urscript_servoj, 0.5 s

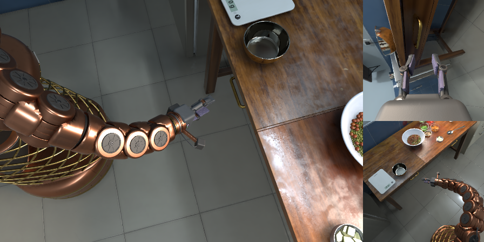R joints 10 19 29 20 57 15 -50, 712 -223 72, 82 38 -43, -37 -24 -90, 41. Torso joints 425. Camera 577 -530 856, 6 33 -94, 97 -24 -3
servoj([0.1757, 0.3254, 0.5117, 0.3478, 0.9932, 0.2572, -0.8651])
rq_move(147)
set_torso([0.425])

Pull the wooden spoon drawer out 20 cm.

servoj([0.0033, 0.3869, 0.5386, 0.3280, 1.5242, 0.3028, -1.0398])
